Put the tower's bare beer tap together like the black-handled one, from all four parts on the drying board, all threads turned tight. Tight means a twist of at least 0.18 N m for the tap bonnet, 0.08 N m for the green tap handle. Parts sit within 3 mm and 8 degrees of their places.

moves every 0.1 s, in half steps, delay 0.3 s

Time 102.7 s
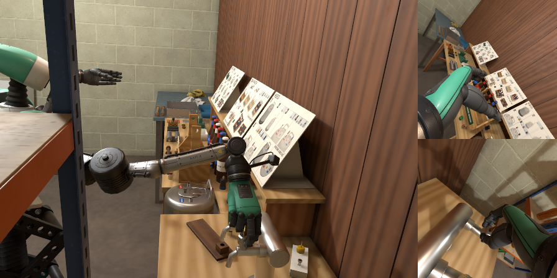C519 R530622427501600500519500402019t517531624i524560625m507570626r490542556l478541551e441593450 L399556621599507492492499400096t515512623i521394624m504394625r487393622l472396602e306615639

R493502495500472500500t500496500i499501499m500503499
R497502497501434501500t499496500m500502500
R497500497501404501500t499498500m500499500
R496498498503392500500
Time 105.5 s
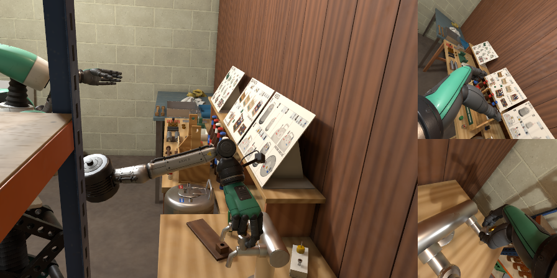C519 R530622427501600500545500411016t521533623i524561624m506567626r490542556l478542551e435594439 L399556621599507492492499400096t515512623i521394624m504394625r487393622l472396602e306615639

R494498503501524501500
R494498503500526503500
R494498503499520501500t498514495i499495498m500484493
R491498502500514500500
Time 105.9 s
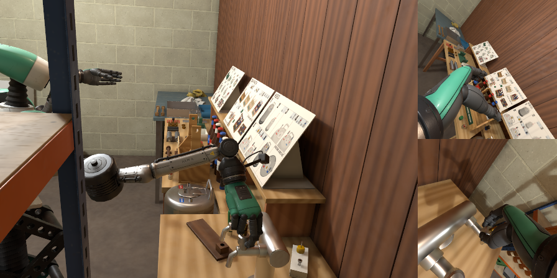C519 R530622427502600500537500407016t519532623i523560624m506568626r490543556l478542551e437595442 L399556621599507492492499400096t515512623i521394624m504394625r487393622l472396602e306615639

R491498502500512500500i499496499m499482493
R493498501501512501500
R493498501501512501500
R491498502501510501500
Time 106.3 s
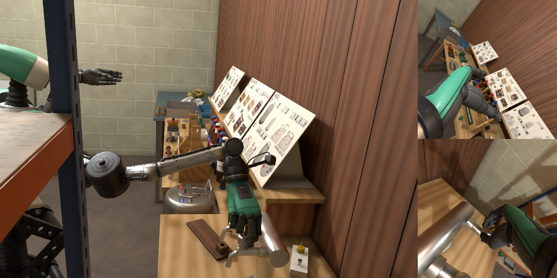C519 R530623427502600500525500403017t517533623i524560624m508569626r490543556l478542551e440595447 L400556621599507492492499400096t515512623i521394624m504394625r487393622l472396602e306615639

R491498502499506501500m498483493
R496496501500500500500
hold
R494496500t501513496m498480492
